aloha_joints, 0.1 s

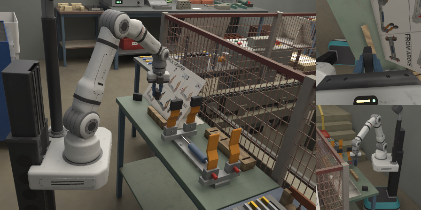R joints -49 21 105 0 54 -50, 389 378 985, 0 0 -100, 99 16 0, 21. Torso joints 461. Base. Camera 236 -1028 1657, 10 88 -46, 99 -7 9
[-0.854, 0.361, 1.827, 0.002, 0.949, -0.878, 0.19, 0.461, 0.000, 0.000, 0.000]

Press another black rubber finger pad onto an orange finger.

[-0.746, 0.299, 1.822, 0.002, 1.017, -0.811, 0.00, 0.461, 0.000, 0.000, 0.000]
